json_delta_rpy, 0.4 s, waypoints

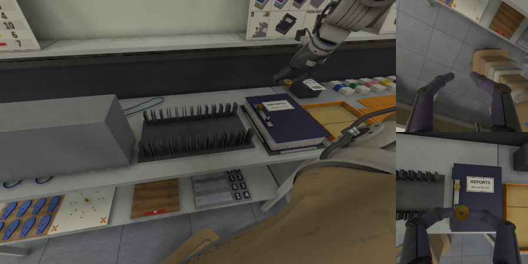R 290 -572 227, 34 -24 -91, -46 -88 6, 20, tips 0 -19 129, 0 17 130. L 318 409 223, 0 0 -100, 0 -100 0, 30, tips 0 24 146, 0 -23 147. Base. Head -37 46. Camera 92 -49 480, 56 -41 -72, -60 -80 0

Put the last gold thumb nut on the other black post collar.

{"right": {"position": {"x": -6.5, "y": 13.0, "z": -95.8}, "rotation": {"roll": 4.8, "pitch": 2.8, "yaw": 0.1}, "grip": 0.04, "thumb": {"thumb_x": 0.0, "thumb_y": 5.3, "thumb_z": -3.0}, "index": {"index_x": 0.0, "index_y": -8.9, "index_z": -4.0}}, "left": {"position": {"x": 0.0, "y": 0.1, "z": -0.1}, "index": {"index_x": 0.0, "index_y": -0.3, "index_z": 0.1}}, "head": {"pan": 0.1, "tilt": -0.1}}
